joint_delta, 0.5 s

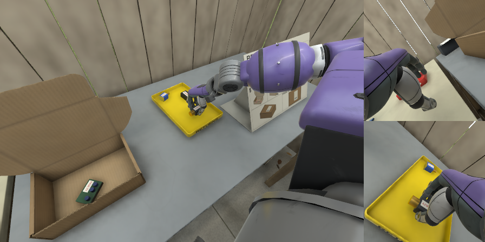R joints 100 98 -95 120 51 -37 45, 419 -414 841, 0 0 -100, 100 -5 0, 25, tips 16 26 124, 21 65 125, 4 65 125, -13 61 122. L joints -7 45 21 122 73 -20 -27, 438 319 841, 54 -18 -82, -78 25 -57, 60, tips 15 -9 124, 22 -84 126, 4 -84 125, -13 -85 122. Torso joints 388. Base. Head -46 48. Camera 154 -57 1265, 46 -48 -75, -72 -69 0

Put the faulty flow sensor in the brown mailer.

R508515531515545473466485t501528490i499484495m500492497r501498499 L500500500500500500500501t500500500i500500500m500500500r500499500 B500500500
